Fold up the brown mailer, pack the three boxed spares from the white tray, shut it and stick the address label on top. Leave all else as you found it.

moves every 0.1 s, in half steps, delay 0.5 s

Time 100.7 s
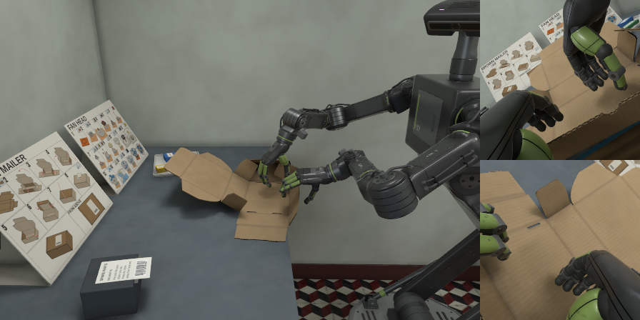C522 R532641554518598498405517475050t515514624i521579625m504579626r487580622l472582609e597603617 L544644526461591513591541488062t515491624i521414625m504414625r488414622l472394601e584599441

Lt500497500i500505500m500505500r500505500
Lt500497500i500505500m500505500r500505500
Li500505500m500505500r500505500
Lt500497500i500505500m500505500r500505500
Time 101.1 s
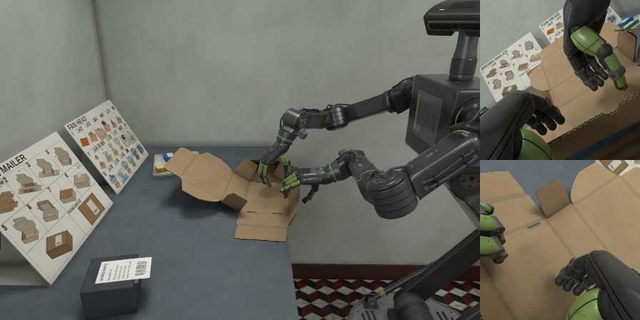C522 R532641554518598498405517475050t515514624i521579625m504579626r487580622l472582609e597603617 L544644526461591513591541488050t515486624i521421625m504421625r488421622l472394601e584599441

Lt500502500i500505500m500505500r500505500
Li500505500m500505500r500505500
Li500505500m500505500r500505500
L502498499i500505500m500505500r500505500
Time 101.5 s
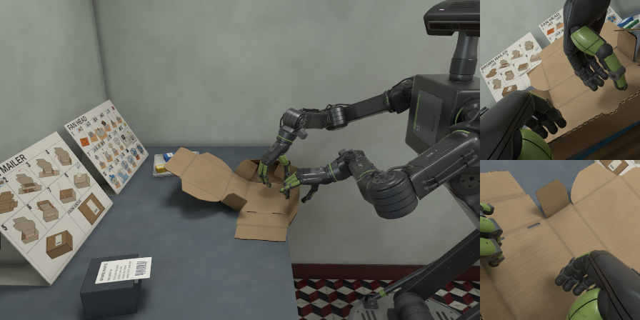C522 R532641554518598498405517475050t515514624i521579625m504579626r487580622l472582609e597603617 L544644526461591513591541488040t515482624i521427625m504427625r488427622l472394601e584599441

L508498494501496502500i500505500m500505500r500505500
L512498487501492502500i500505500m500505500r500505500
L515500485500492500500i500505500m500505500r500505500
L515498485500492500500i500505500m500505500r500505500
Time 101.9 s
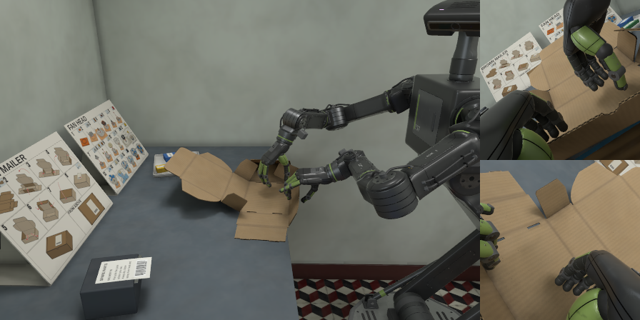C522 R532641554518598498405517475050t515514624i521579625m504579626r487580622l472582609e597603617 L544644526461591513591541488035t515483624i521433625m504433625r488433622l472394601e584599441

L515498485500492500500i500506500m500505500r500505500
L515498485500492500500i500506500m500505500r500506500
L515500485500492500500i500506500m500505500r500500499
L515500485500494500500t500498500i500503499m500501499r500501499l500501501
